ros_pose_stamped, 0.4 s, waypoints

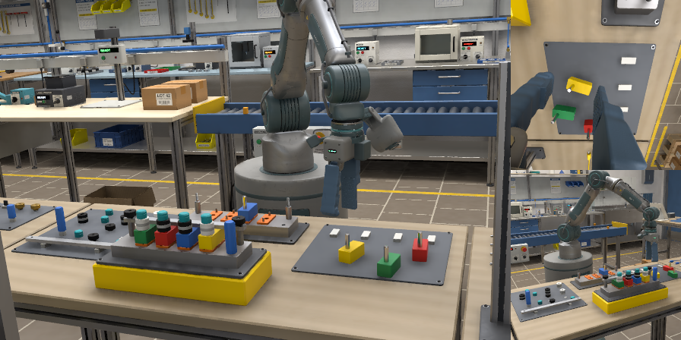R 558 204 103, -1 -2 -100, -90 43 0, 65. Base. Camera 1765 273 496, -95 -20 -25, -19 98 -6
pose: {position: {x: 0.5584, y: 0.2036, z: 0.1031}, orientation: {x: 0.533, y: -0.846, z: 0.004, w: 0.008}}
gripper: {position: 0.0653}
base: {forward: 0.0000, left: 0.0000, turn_left: 0.000}

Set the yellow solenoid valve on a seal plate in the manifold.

pose: {position: {x: 0.5732, y: 0.2273, z: 0.0764}, orientation: {x: 0.531, y: -0.847, z: 0.002, w: 0.002}}
base: {forward: 0.0001, left: 0.0000, turn_left: 0.000}
